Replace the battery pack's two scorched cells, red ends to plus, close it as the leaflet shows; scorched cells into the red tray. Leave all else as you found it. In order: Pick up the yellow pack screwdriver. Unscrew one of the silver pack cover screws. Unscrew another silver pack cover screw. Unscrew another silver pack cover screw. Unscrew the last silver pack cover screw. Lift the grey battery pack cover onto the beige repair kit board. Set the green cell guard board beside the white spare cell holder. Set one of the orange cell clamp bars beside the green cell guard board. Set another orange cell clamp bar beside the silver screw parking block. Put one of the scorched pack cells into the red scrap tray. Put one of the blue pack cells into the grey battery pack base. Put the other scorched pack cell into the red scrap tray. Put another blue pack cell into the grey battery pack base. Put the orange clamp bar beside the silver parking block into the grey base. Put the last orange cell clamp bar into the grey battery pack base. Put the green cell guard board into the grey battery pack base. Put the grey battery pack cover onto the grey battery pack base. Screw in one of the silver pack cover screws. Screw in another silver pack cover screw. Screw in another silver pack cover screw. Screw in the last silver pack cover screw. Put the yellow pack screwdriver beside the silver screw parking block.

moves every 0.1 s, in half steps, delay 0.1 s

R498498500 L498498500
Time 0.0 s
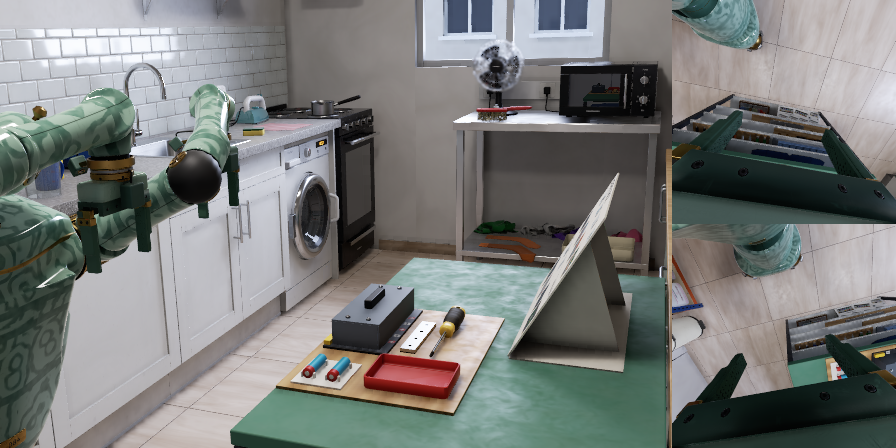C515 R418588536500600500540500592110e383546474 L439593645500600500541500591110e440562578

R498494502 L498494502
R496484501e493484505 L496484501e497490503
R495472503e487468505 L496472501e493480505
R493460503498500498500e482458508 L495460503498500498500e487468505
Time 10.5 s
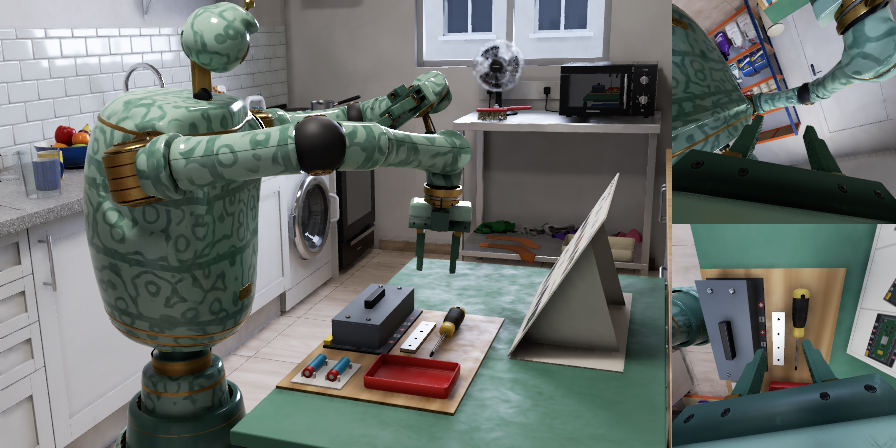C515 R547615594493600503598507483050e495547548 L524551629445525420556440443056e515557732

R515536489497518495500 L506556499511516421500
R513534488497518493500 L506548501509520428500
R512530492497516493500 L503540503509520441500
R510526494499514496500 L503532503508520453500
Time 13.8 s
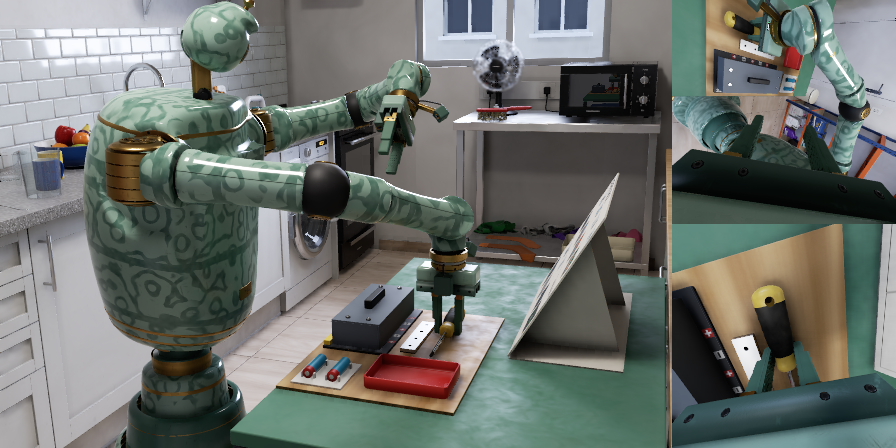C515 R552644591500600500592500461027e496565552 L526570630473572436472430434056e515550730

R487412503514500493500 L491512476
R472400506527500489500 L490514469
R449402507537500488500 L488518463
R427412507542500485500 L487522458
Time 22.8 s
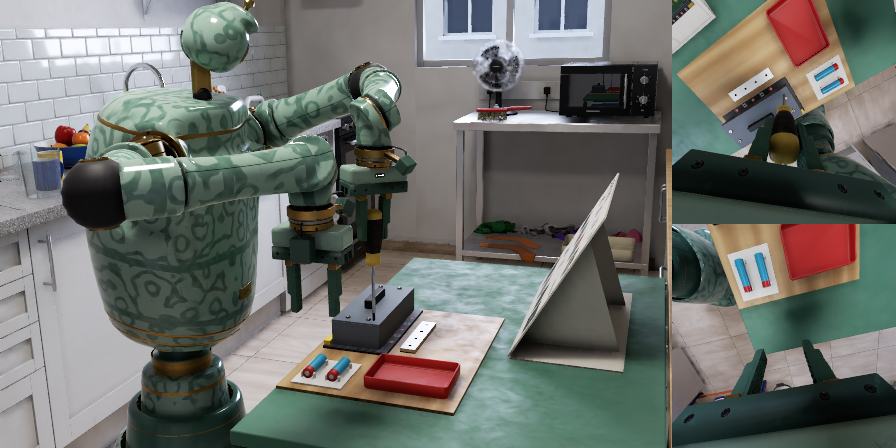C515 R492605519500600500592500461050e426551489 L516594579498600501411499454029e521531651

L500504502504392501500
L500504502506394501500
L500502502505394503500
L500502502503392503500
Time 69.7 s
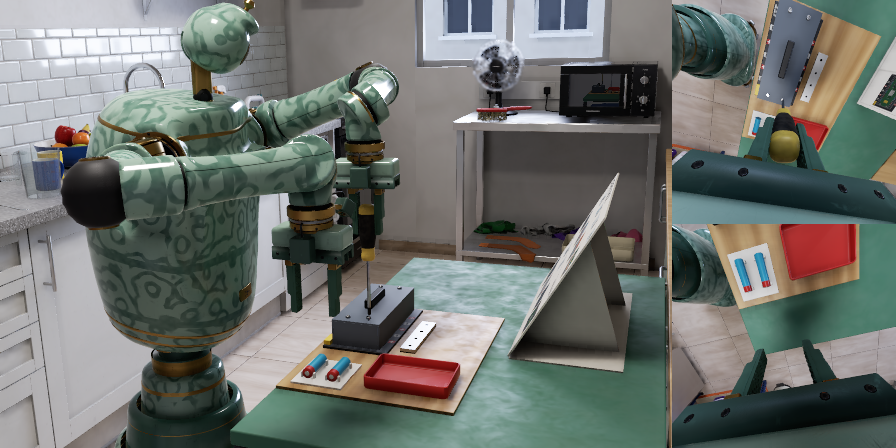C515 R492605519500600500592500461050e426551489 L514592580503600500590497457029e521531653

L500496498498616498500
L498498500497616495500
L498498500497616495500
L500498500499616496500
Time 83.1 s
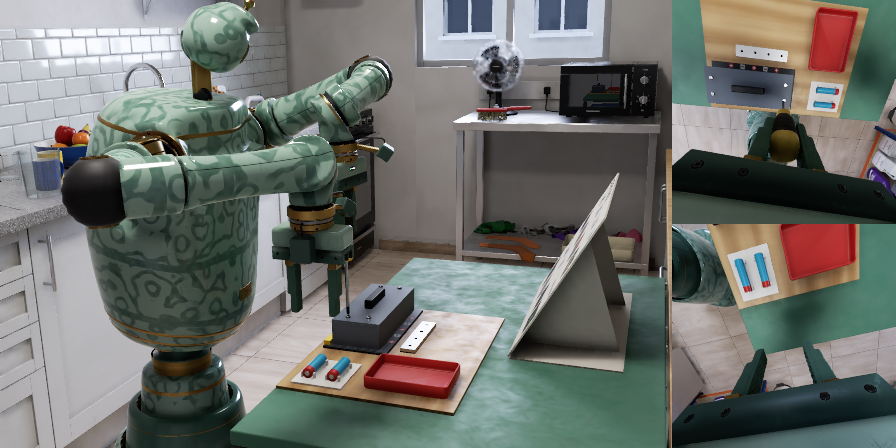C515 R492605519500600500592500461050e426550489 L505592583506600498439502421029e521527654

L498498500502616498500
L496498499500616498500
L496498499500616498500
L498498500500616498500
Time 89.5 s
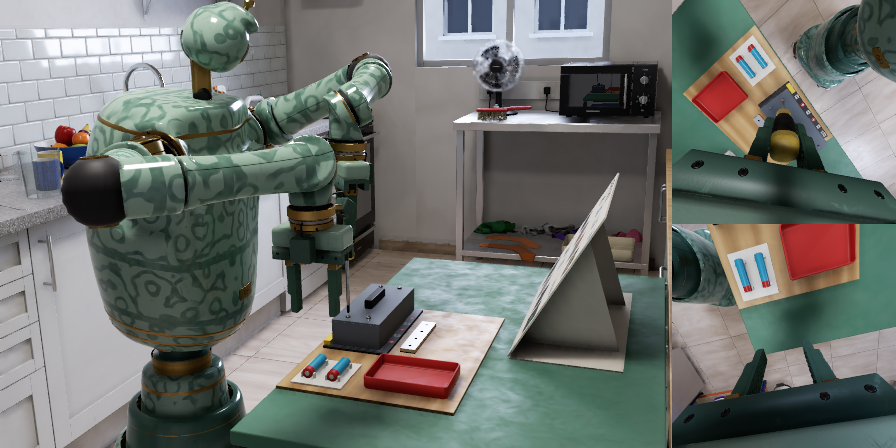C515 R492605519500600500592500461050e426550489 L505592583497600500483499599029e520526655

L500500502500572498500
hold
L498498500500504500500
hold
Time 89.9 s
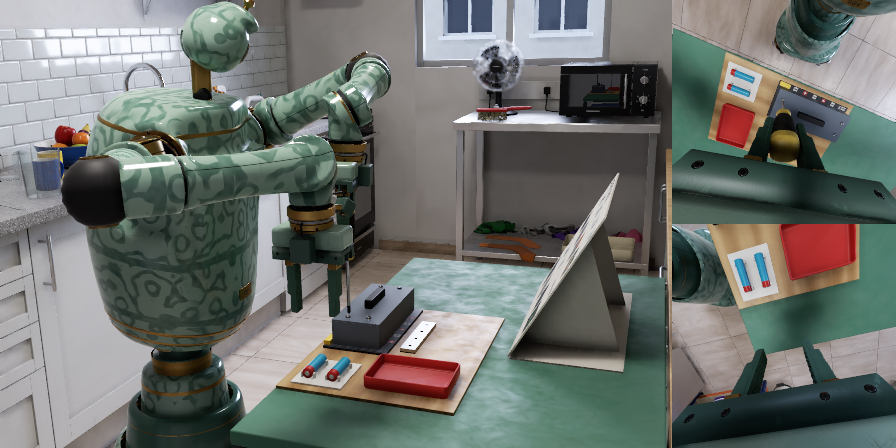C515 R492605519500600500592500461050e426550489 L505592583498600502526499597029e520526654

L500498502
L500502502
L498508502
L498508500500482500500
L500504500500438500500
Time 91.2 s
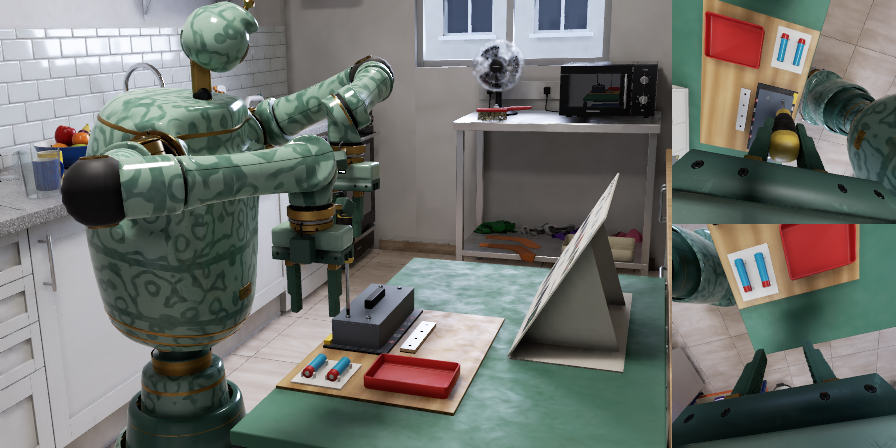C515 R492605519500600500592500461050e426550489 L505593583500600495404501529029e522528656

L499500504503382503500
L497500503503384503500
L497500503503384503500
L498500502503382505500
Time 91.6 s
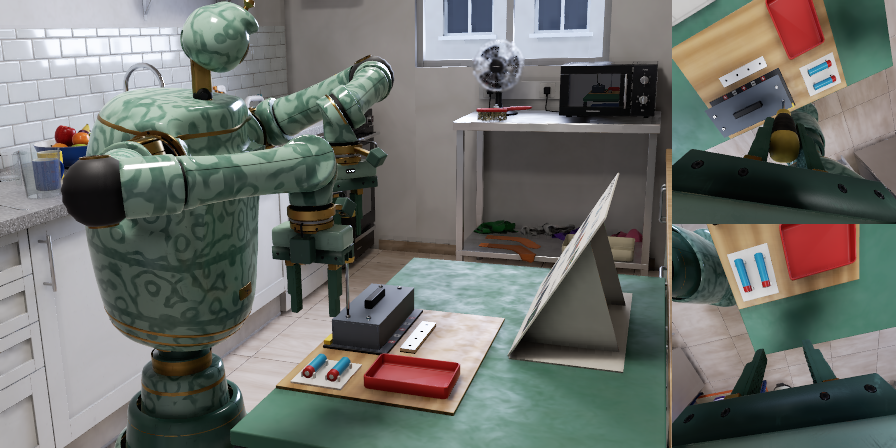C515 R492605519500600500592500461050e426550489 L505593583504600495417500444029e521527656

L498500502503384505500e500510490
L498500502501384504500
L498500502501384504500
L498500502501384504500
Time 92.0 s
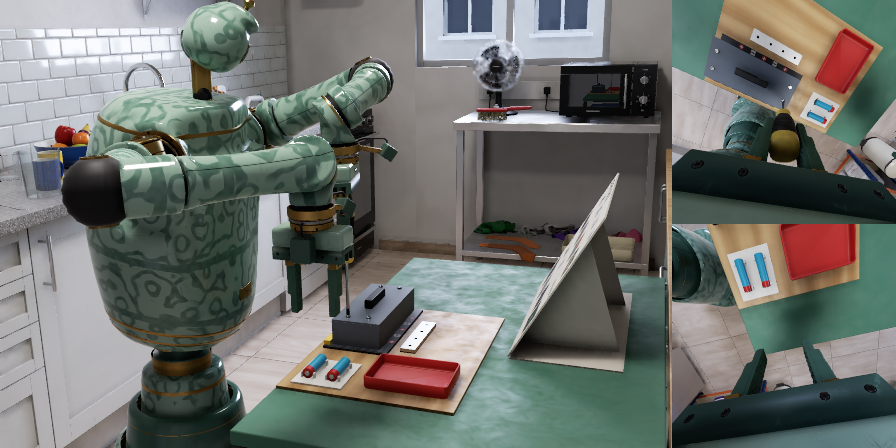C515 R492605519500600500592500461050e426550489 L505593583506600499492499400029e521528654

L498500502499384504500
L498500502499384504500
L500500502500382502500
L500500502500382502500
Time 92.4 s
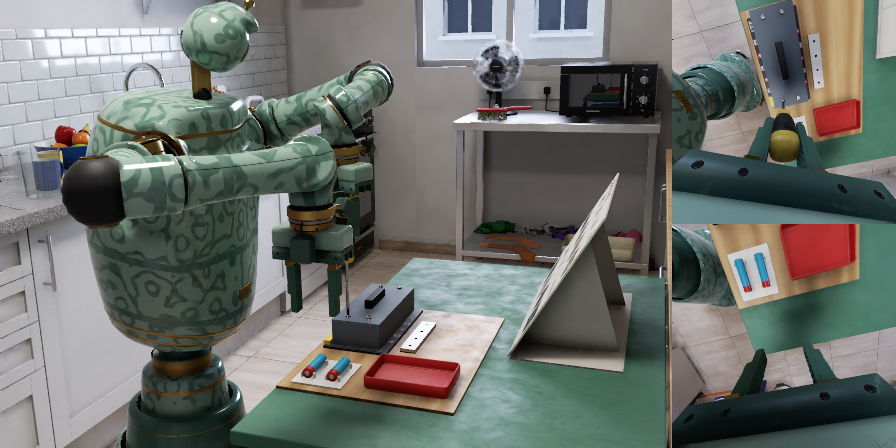C515 R492605519500600500592500461050e426550489 L505593583505600503572498431029e521530652

L500498502500402502500
L502494502500448500500
L502488502
L500490502500530498500
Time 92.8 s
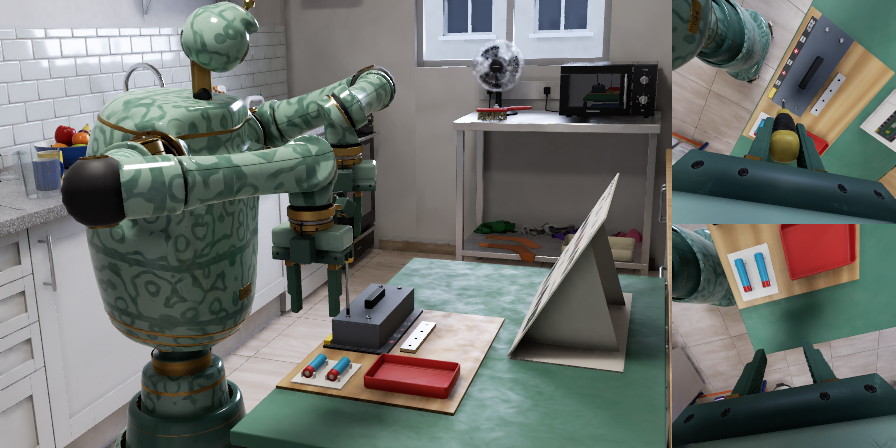C515 R492605519500600500592500461050e426550489 L505593584502600504600499491029e522532652

L498494500500578498500
L500498498500608498500
L500498498498616500500
L500498500498616500500
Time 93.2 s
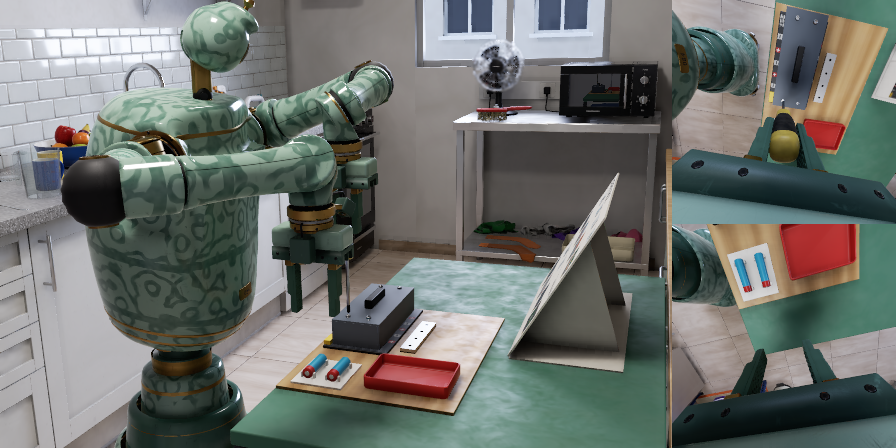C515 R492605519500600500592500461050e426550489 L505592584504600503584498445029e521530652

L500498500498616498500
L500498500498616498500
L498498500498616498500
L498498498498616498500
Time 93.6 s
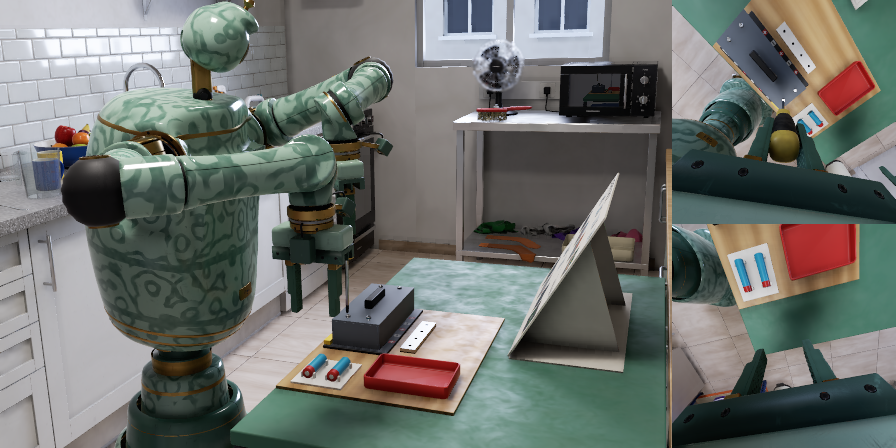C515 R492605519500600500592500461050e426550489 L505592583505600500510499401029e521528654

L498498500500616498500
L498498500500616498500
L498498500498616498500
L498498500498616498500
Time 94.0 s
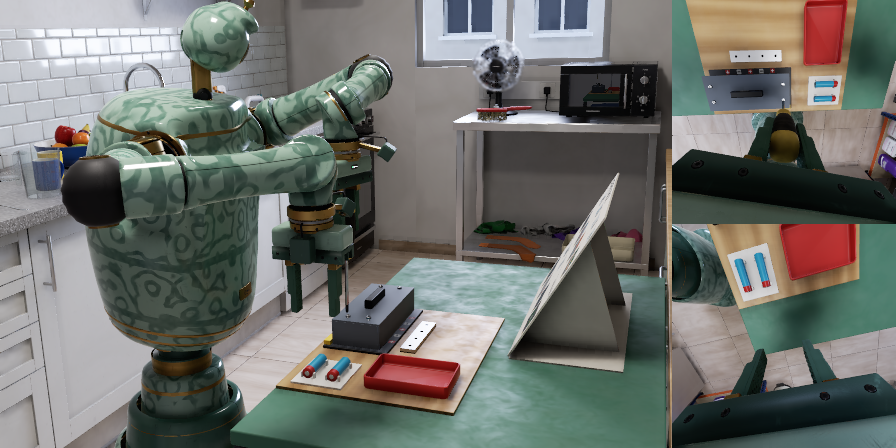C515 R492605519500600500592500461050e426550489 L505592583503600497429501429029e521527655

L498498502498618498500
L498498500498618500500
L498500500500616500500
L498500502498616498500
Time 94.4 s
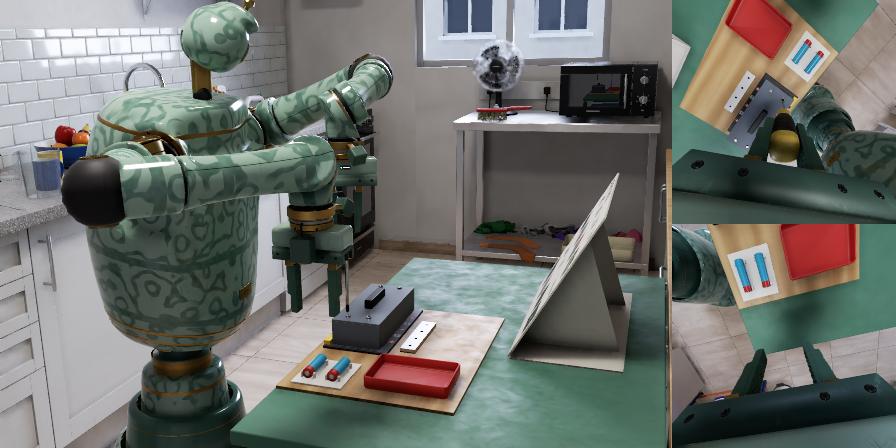C515 R492605519500600500592500461050e426550489 L505591583500600496401500511029e521527656

L498498502498616498500
L498498502498616498500
L498498502500616498500
L500498502500618498500
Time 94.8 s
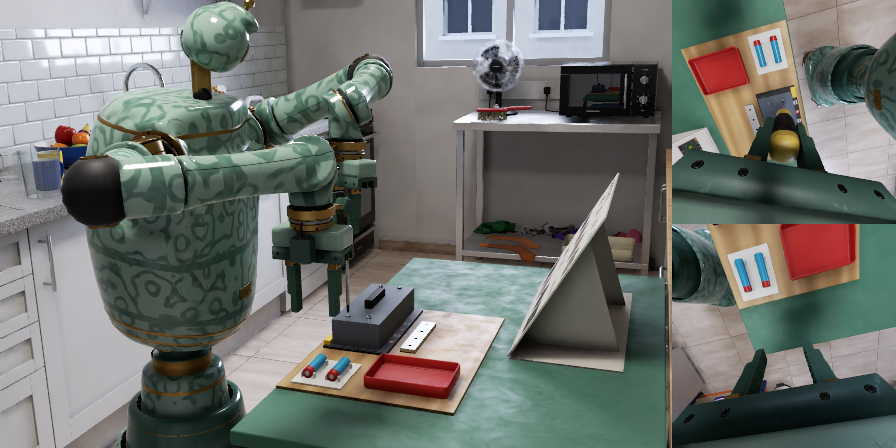C515 R492605519500600500592500461050e426550489 L505592583497600498445500584029e521526655

L500498502498616498500
L500500502498586498500
L498500502500538498500
hold
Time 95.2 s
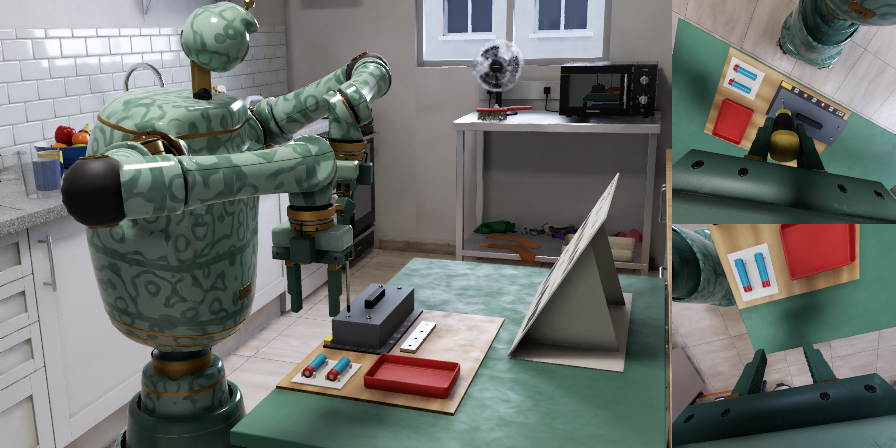C515 R492605519500600500592500461050e426550489 L505592583497600501522499598029e520526654

L500498502500502500500
L500498502
hold
L498502500
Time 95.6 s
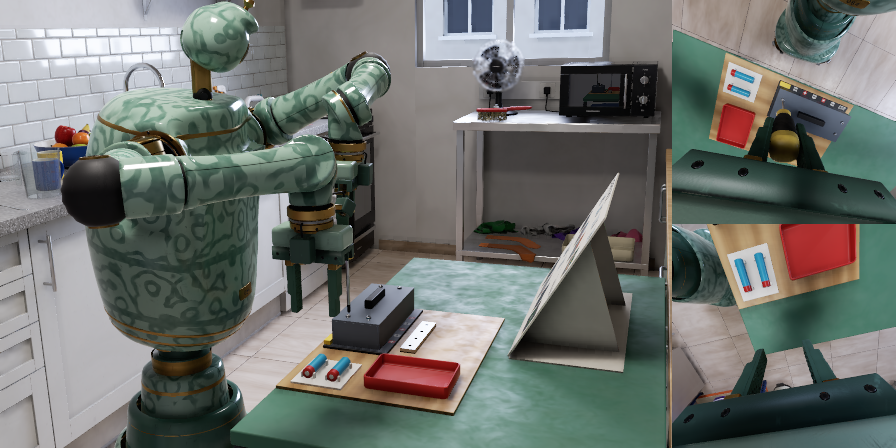C515 R492605519500600500592500461050e426550489 L505592584498600502526499596029e520526654

L498506500
L500508502500494500500
L500506502500456502500
L500502500502410502500
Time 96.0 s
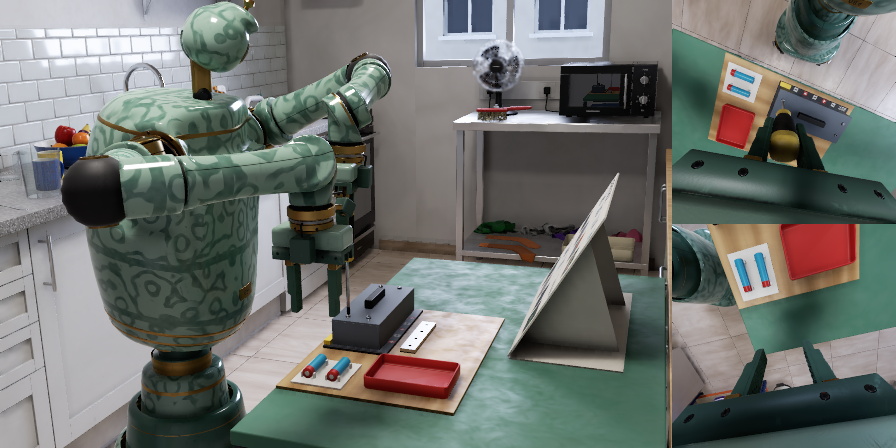C515 R492605519500600500592500461050e426550489 L504593583497600501525499597029e520526654

L500500500502388500500
L502498502502384500500
L502498502502384502500
L502500502503382503500
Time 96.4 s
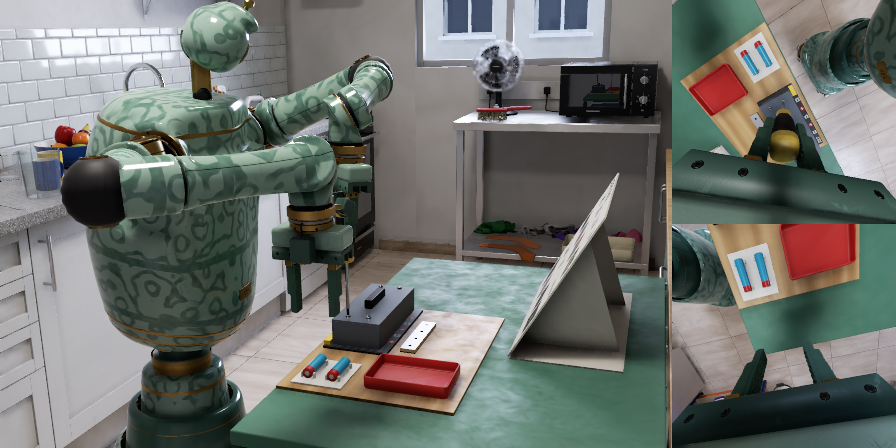C515 R492605519500600500592500461050e426550489 L504593583497600497450501587029e521527655

L500500502503382503500
L499500504504384501500
L499500504503384503500
L499500504503384503500
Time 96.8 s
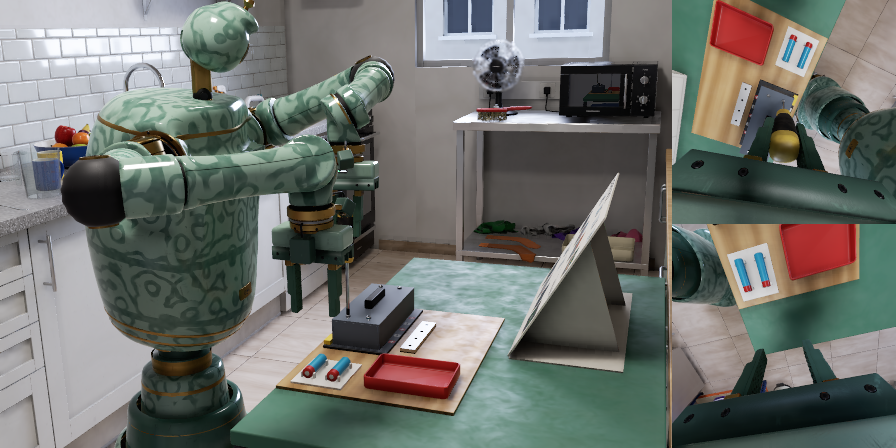C515 R492605519500600500592500461050e426550489 L505593583500600495401501516029e522528656

L497500503503384503500
L498500502503382503500e500510490
L498500502503382505500
L500500502503384507500
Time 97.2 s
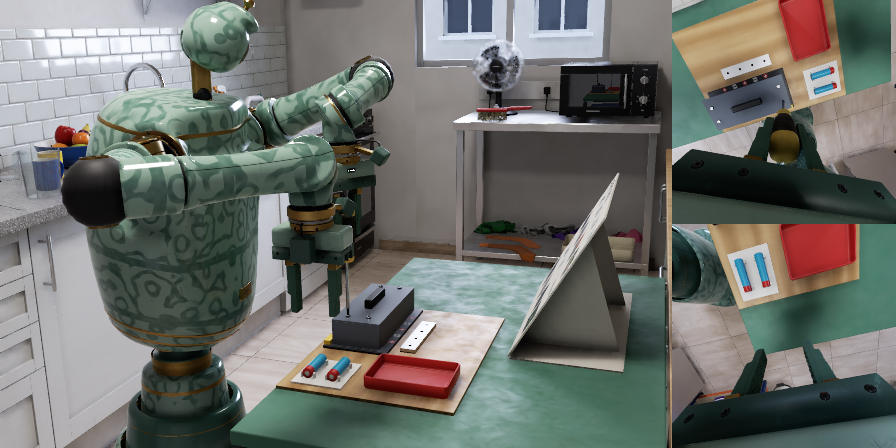C515 R492605519500600500592500461050e426550489 L505593583505600496426501433029e522528656

L497500503501384504500
L495500503501384504500
L498500502501384504500
L498500500501382504500
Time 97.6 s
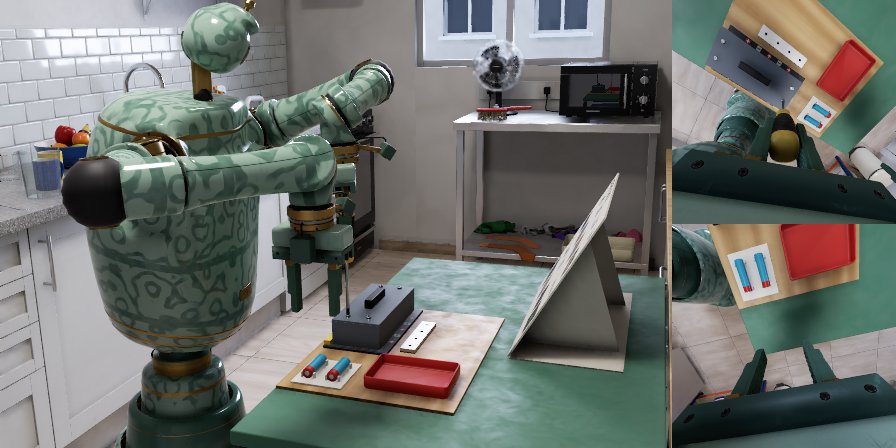C515 R492605519500600500592500461050e426551489 L505593583506600499505499400029e521529654

L498500502499382504500
L498500502499384504500
L500500502499384504500
L500500502500390502500
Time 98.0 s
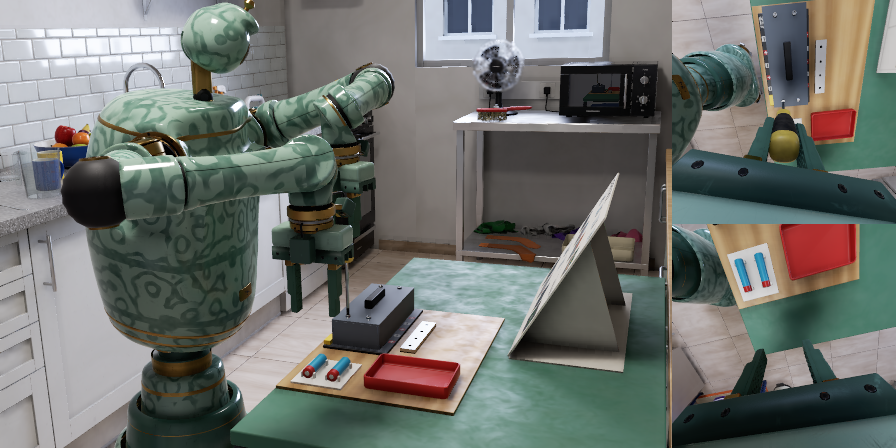C515 R492605519500600500592500461050e426551489 L505593584504600503581498442029e521531652

L500496502500428502500
L502490502500472500500
L500488502500510498500
L498492500500560498500
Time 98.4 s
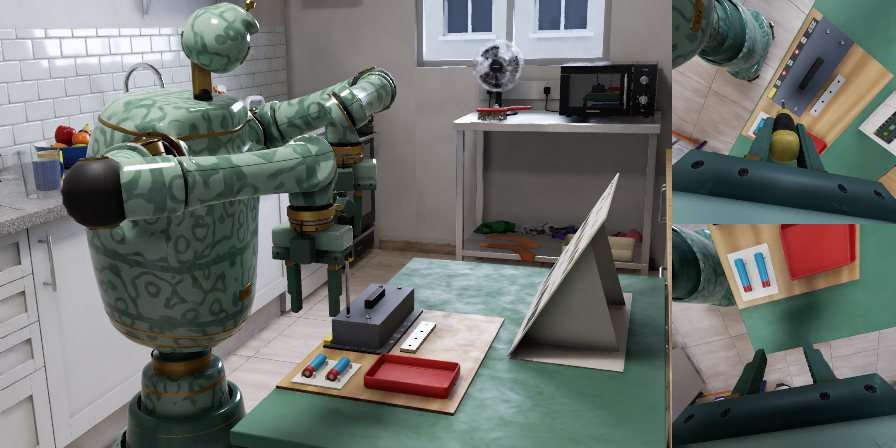C515 R492605519500600500592500461050e426551489 L505592584502600504600498493029e522533653

L500498500500600498500
L502498500498614498500
L500498498498616500500
L500498498500616498500
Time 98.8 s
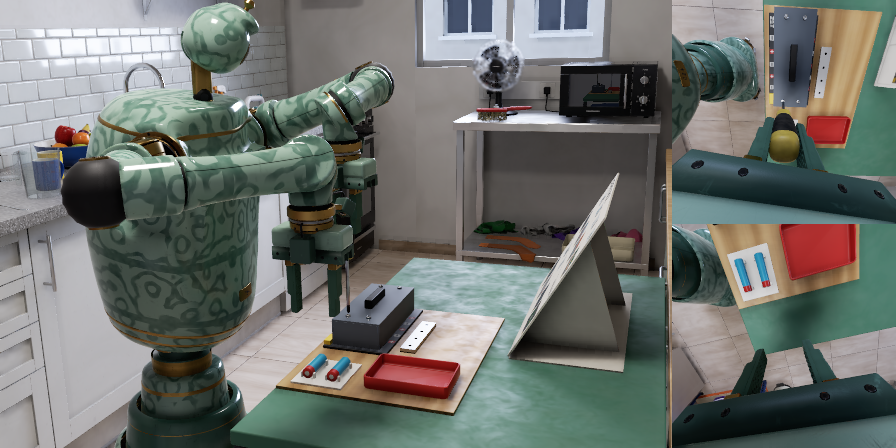C515 R492605519500600500592500461050e426551489 L505591584505600503576498435029e521530653

L500498498498616498500
L498498500498616498500
L498498500498616498500
L498498500498616498500
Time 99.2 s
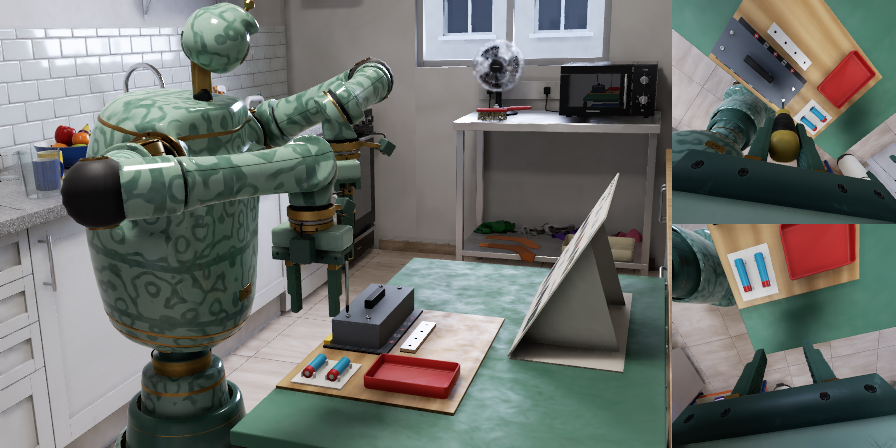C515 R492605519500600500592500461050e426551489 L505591583505600499497499400029e521528654

L498498500500616498500
L498498500500618498500
L498498500498616498500
L498498500498616500500
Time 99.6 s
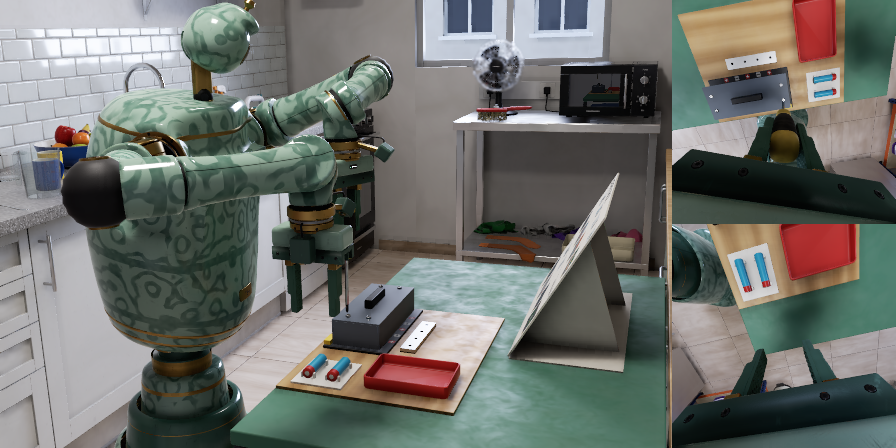C515 R492605519500600500592500461050e426551489 L505591583503600497420501439029e521527655

L498498500498616498500
L498500502498616498500
L498498502500618498500
L498498502500616498500
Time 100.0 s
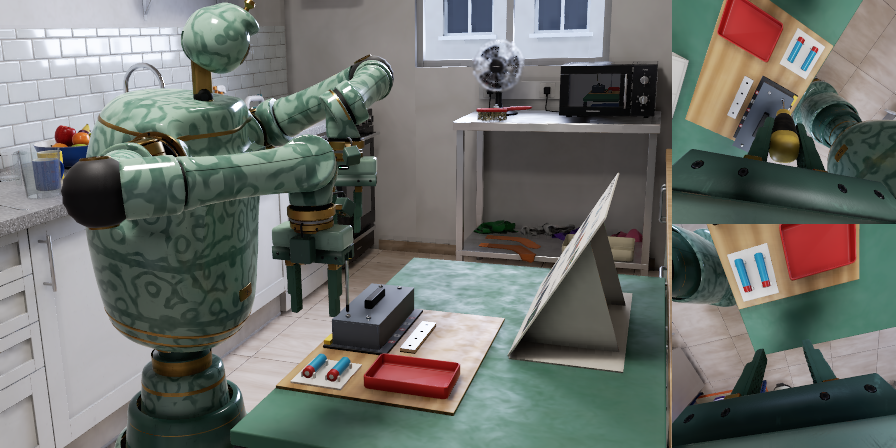C515 R492605519500600500592500461050e426551489 L505592583500600496403501524029e521527656

L498498502498616498500
L498498502498618498500
L498498502500618498500
L498500502500616498500
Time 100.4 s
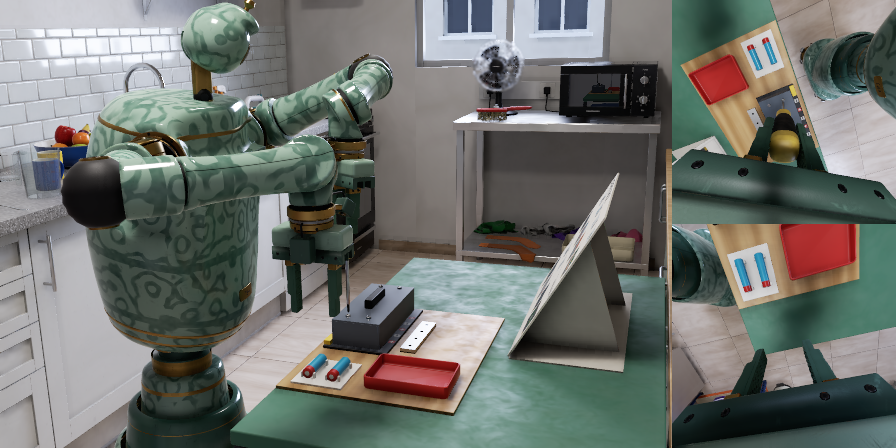C515 R492605519500600500592500461050e426551489 L505591583497600498457500590029e521527655

L500500502500602498500
L500498502500558500500
L500498502500518500500
hold
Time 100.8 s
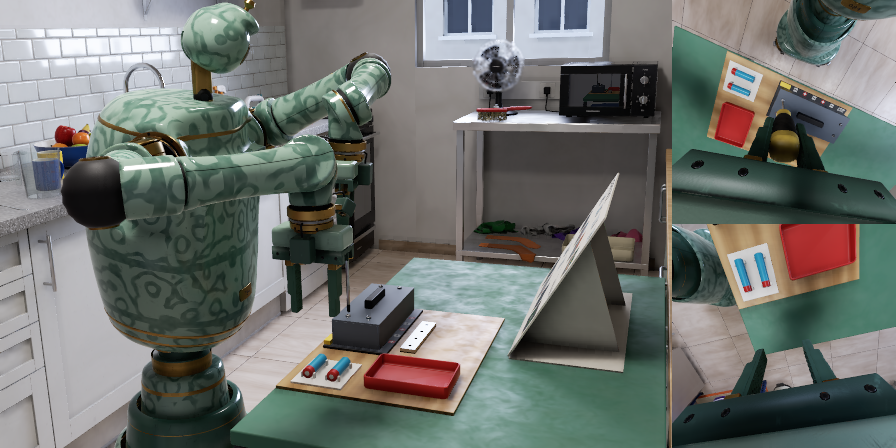C515 R492605519500600500592500461050e426551489 L504591583497600502525499597029e520526654

hold
hold
L498504502
L498510502
L500508500500474500500
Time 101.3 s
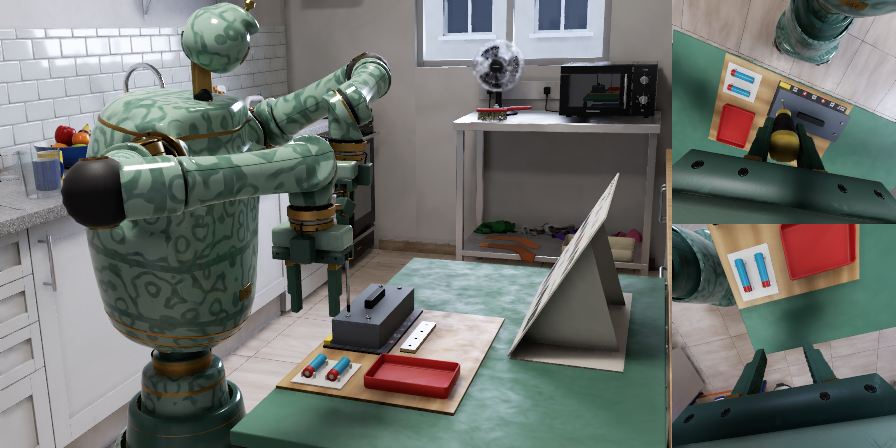C515 R492605519500600500592500461050e426551489 L504592584497600502526499597029e520526654

L500504498500428502500
L500504498500394502500
L502504500500384502500
L502504500500382500500
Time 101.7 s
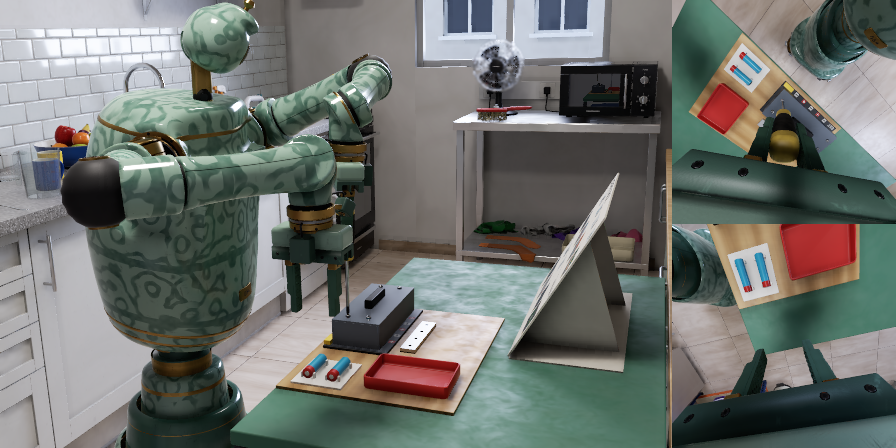C515 R492605519500600500592500461050e426551489 L504592583497600500479499598029e520527654

L502504500502382500500
L502504500502382500500
L502504500502382500500
L502504502502382500500
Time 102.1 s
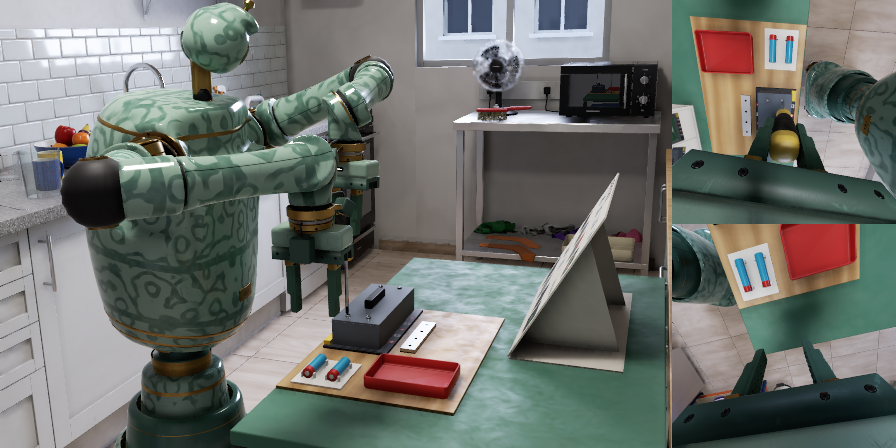C515 R492605519500600500592500461050e426551489 L505592583498600496411500546029e522528656

L502506502502382500500
L502506502504382501500
L502506502503382503500
L501506504503380503500e502510492
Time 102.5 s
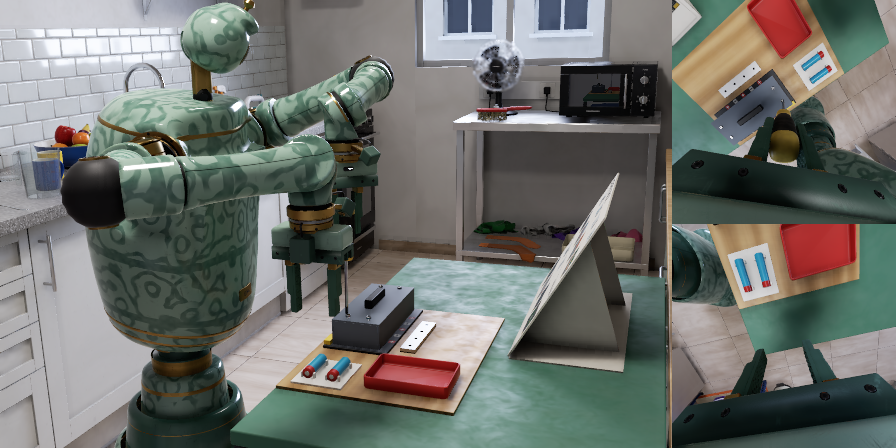C515 R492605519500600500592500461050e426551489 L505592583502600495408500460029e521528656

L499506504503380503500
L498506502503382503500
L498502502502384502500
L498502502501384504500
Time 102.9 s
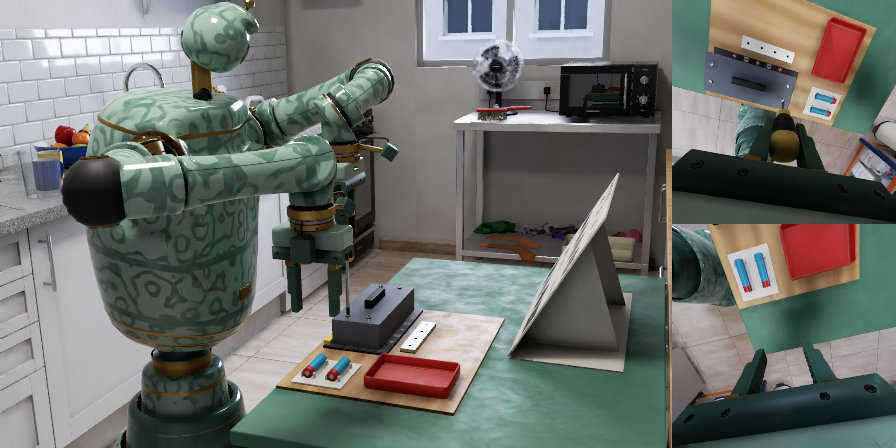C515 R492605519500600500592500461050e426550489 L505593583506600498475499403029e521529654

L498502502499382504500
L498502502500382502500
L498502500499382504500
L500502500499382504500e507524497
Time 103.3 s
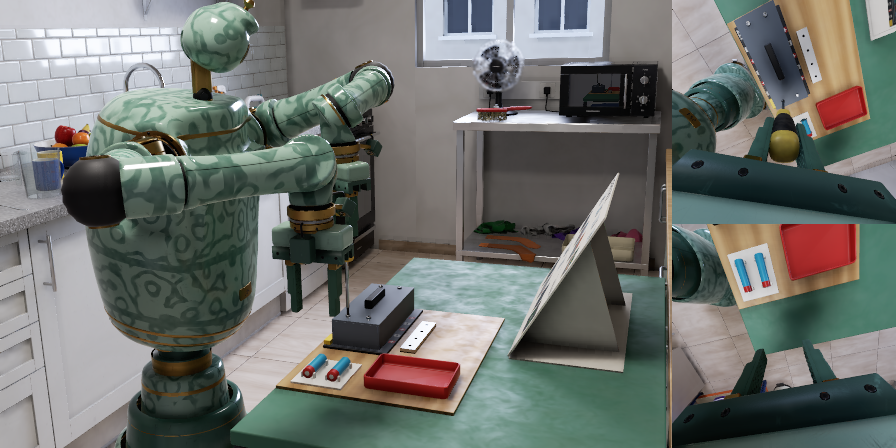C515 R492605519500600500592500461050e426550489 L505593584506600502559498419029e521530653

L500500502500384502500
L500498502500410502500
L502492502500456500500
L500488502500492500500
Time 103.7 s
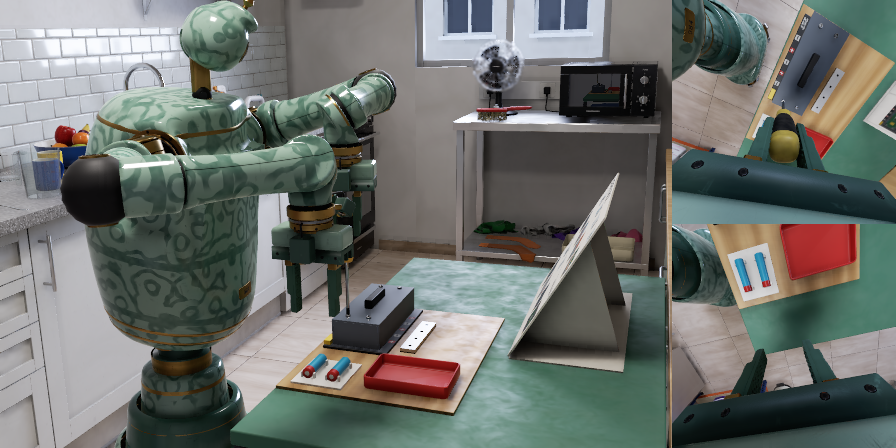C515 R492605519500600500592500461050e426550489 L505593584502600504599498487029e523534652

L500490502500540498500
L500496500500588498500
L500498498498610498500
L500498498498616498500
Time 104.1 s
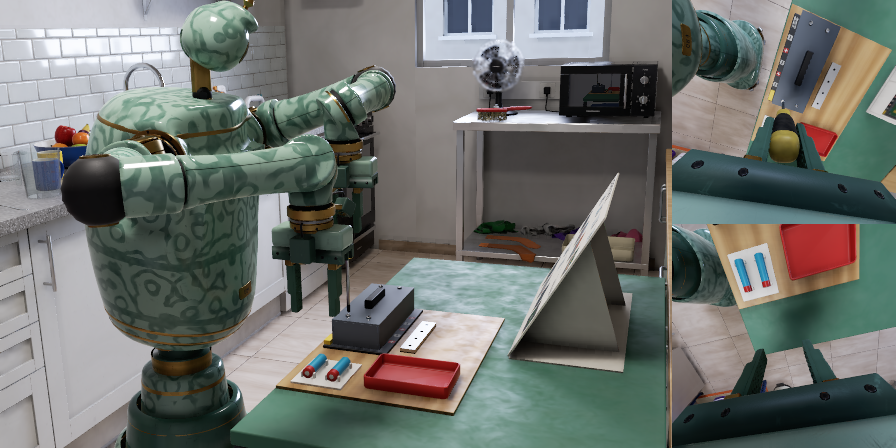C515 R492605519500600500592500461050e426550489 L505591584503600504592498461029e522532653

L500498500500616498500
L500498500498616498500
L498498500498616498500
L498498500500616498500
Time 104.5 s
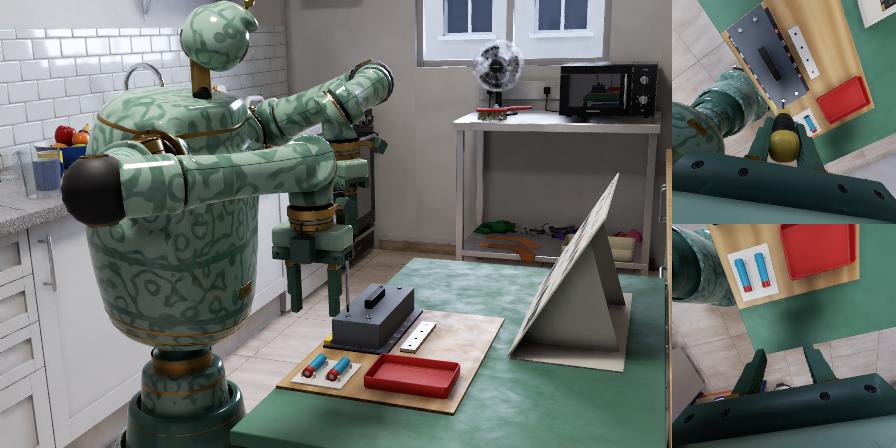C515 R492605519500600500592500461050e426550489 L505591583505600500528499404029e521529654

L498498498500616498500
L498498498498616498500
L498498500498616498500
L498498500498618498500
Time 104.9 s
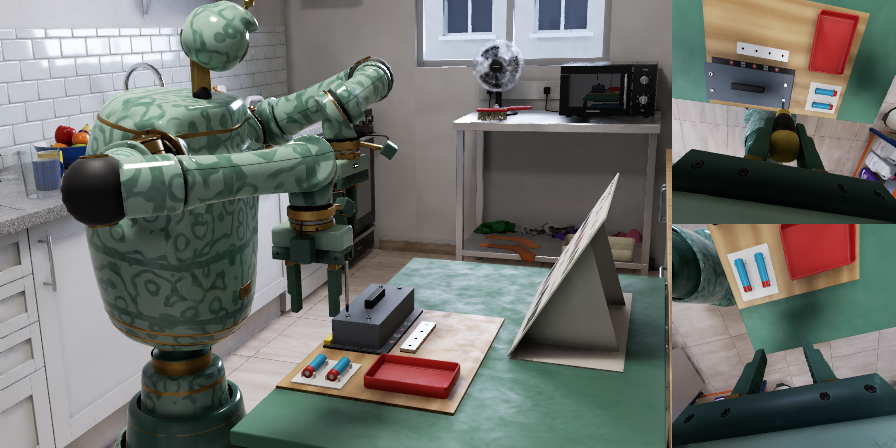C515 R492605519500600500592500461050e426550489 L505591583505600497443500418029e521528655

L498498500500616498500
L498498500500616498500
L496500501500616500500
L498500502498616500500
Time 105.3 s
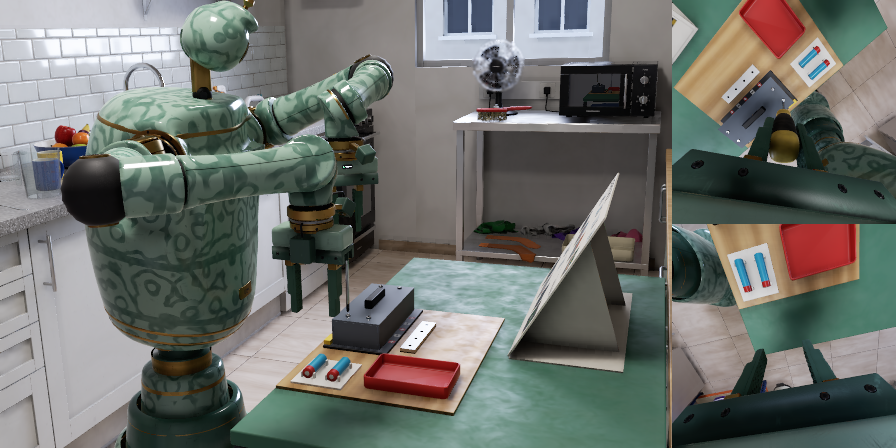C515 R492605519500600500592500461050e426550489 L505591583501600496400501493029e521527656

L498498502498616498500
L498498502498616498500
L498498502500618498500
L498498502500618498500
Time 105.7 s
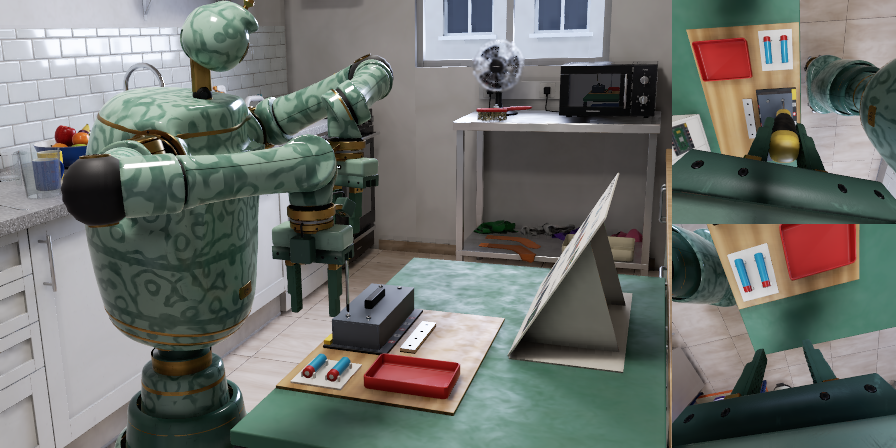C515 R492605519500600500592500461050e426550489 L505591583498600497431500573029e521527656

L500498502498616498500
L500498502498614498500
L500498502500576498500
L498500502500530498500
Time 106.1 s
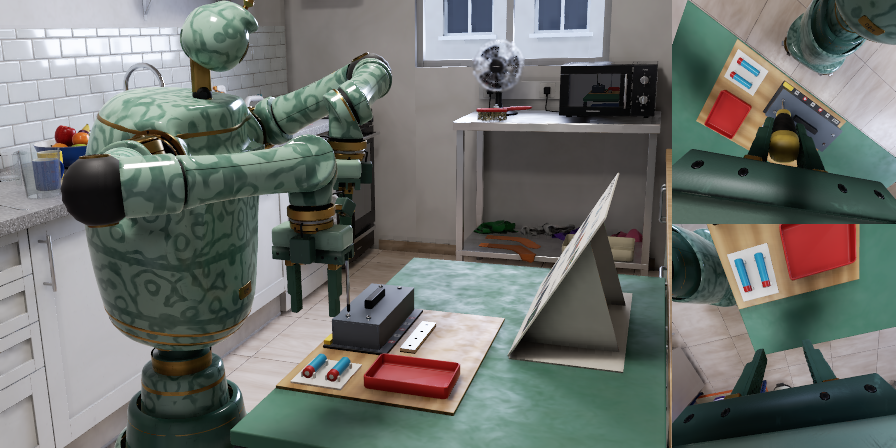C515 R492605519500600500592500461050e426550489 L505591583497600501513500599029e520526654

L498500502500506500500
hold
L500498502500500500500
L500502502
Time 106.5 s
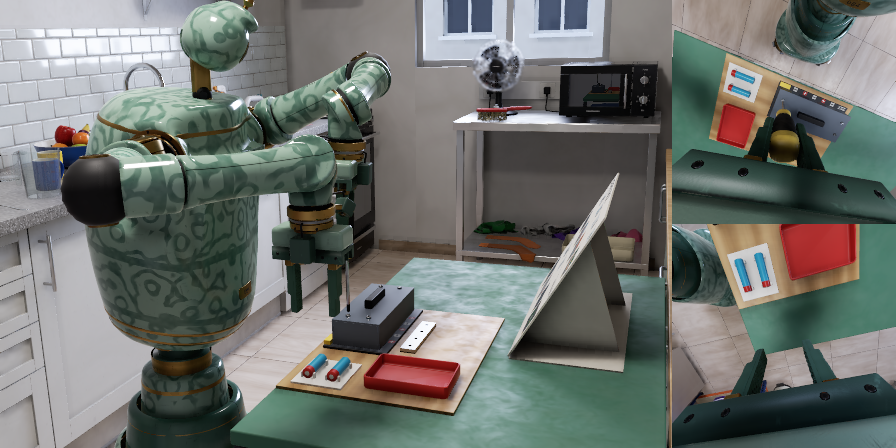C515 R492605519500600500592500461050e426550489 L504591583497600502526499597029e520526654

L500506502
L498508500500488500500
L498506500500446502500
L498504498500404502500
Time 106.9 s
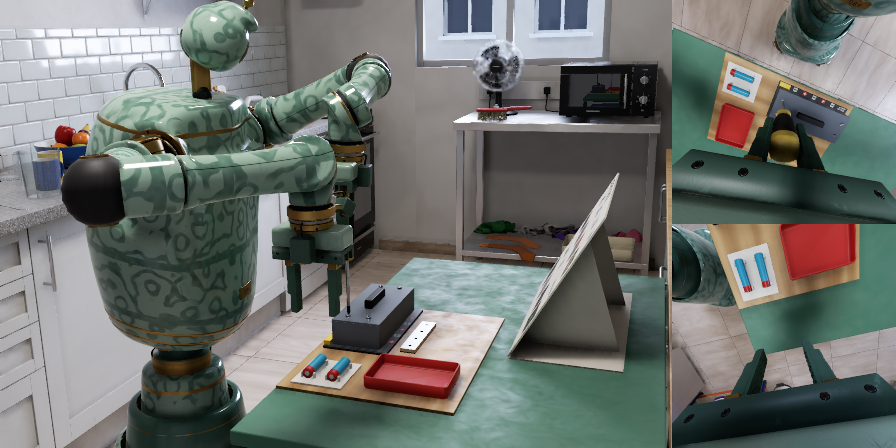C515 R492605519500600500592500461050e426550489 L504592584498600502523499597029e520526654

L502504498500386502500
L504504501500382502500
L502504500500382502500
L502504500502382500500
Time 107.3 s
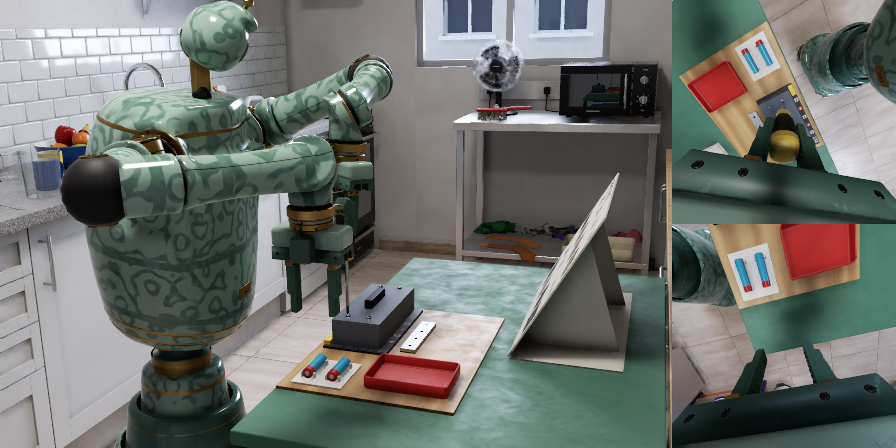C515 R492605519500600500592500461050e426550489 L504592583497600498446500584029e521527655

L502504500502382500500
L502504502502382500500
L502504502502382500500
L502506502502382500500e503510497
